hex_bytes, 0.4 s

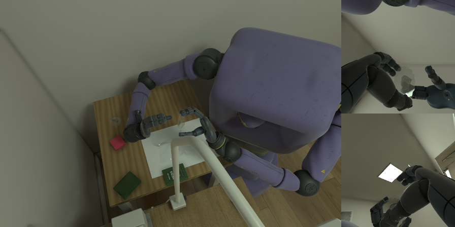R -45 614 431, 95 -31 10, -20 -79 -58, 83, tips 17 -11 104, 26 92 107, 7 92 107. L 17 621 413, -98 -19 -8, -10 77 -63, 60, tips 16 -1 105, 26 -77 106, 7 -77 106. Camera 849, -4 81 59, 100 4 0

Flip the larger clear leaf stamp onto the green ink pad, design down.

8148037D780080080000080080080080080080080080080089C9DF6FB4BDAE194675680D7F6803800800800800800800
